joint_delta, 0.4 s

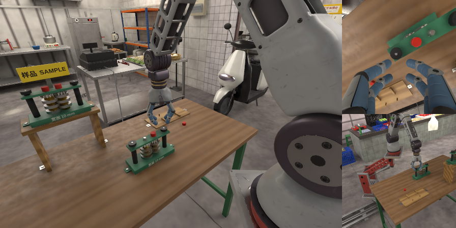R joints 51 32 113 -1 35 -63, 579 -397 144, 0 -1 -100, 97 22 0, 31, tips 19 -23 147, 18 24 146, -18 23 146, -18 -23 147. Torso joints 460. Base. Camera 501 223 516, 5 -87 -49, -100 -5 -2

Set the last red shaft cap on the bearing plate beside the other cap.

R594573428497502710501t500500500i500500500m500500500r500500500 B500500500
